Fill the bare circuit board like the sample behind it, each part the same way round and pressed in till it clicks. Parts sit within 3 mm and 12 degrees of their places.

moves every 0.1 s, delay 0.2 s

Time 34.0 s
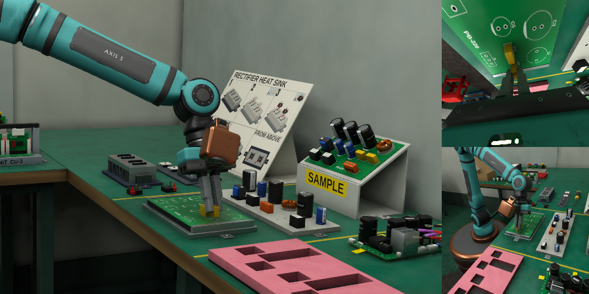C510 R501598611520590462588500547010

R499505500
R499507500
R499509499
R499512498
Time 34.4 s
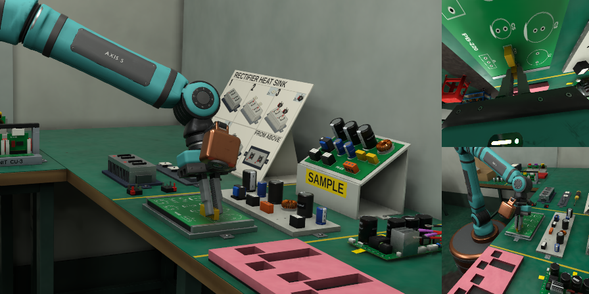C510 R501600611520590462588500547010

R499516498
R499517498
hold
hold
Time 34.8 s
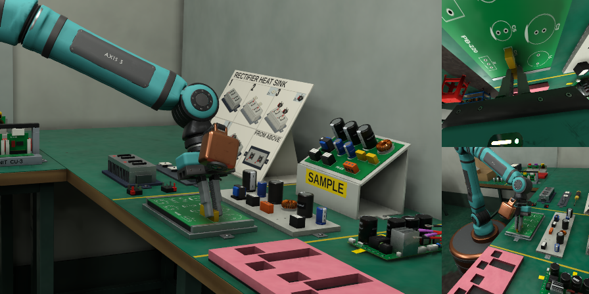C510 R501600611521590461588500548010

R499508499
R499502500
R498500500
R498500500501500500510
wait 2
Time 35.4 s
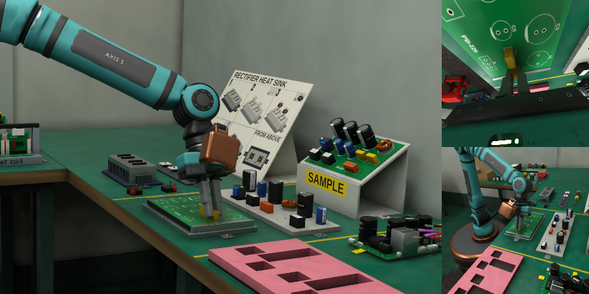C510 R501600611521590461588500547010

hold
hold
R499498500
hold
hold
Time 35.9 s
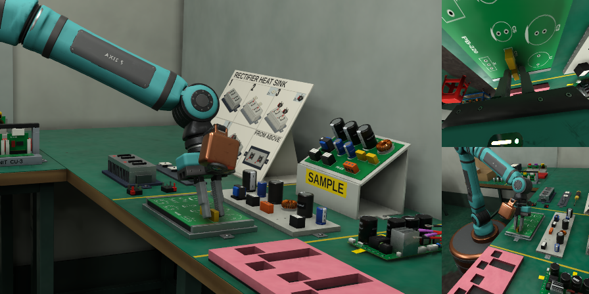C510 R501600611521590462588500548020

R499494500
R499490500
R499484500
R499481500
R504481500
